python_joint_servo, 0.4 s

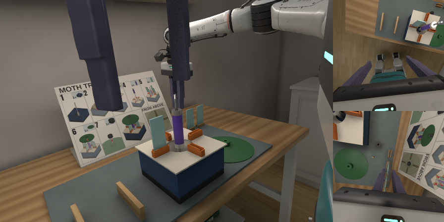R joints 110 55 -119 59 -74 83 -70, 544 -508 142, 4 -1 -100, 94 -34 4, 24. L joints 124 8 -82 97 -55 97 -86, 303 -35 328, 0 0 -100, 0 -100 0, 128. Torso joints 339. Camera 169 149 364, 52 -80 -30, -85 -52 -10
right.servo_j([1.918, 0.961, -2.084, 1.022, -1.299, 1.444, -1.222])
right.gripper.move(0.024)
left.servo_j([2.158, 0.132, -1.428, 1.685, -0.962, 1.696, -1.503])
left.gripper.move(0.128)
torso.move(0.339)

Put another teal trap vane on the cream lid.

right.servo_j([1.866, 0.971, -2.084, 1.048, -1.311, 1.377, -1.213])
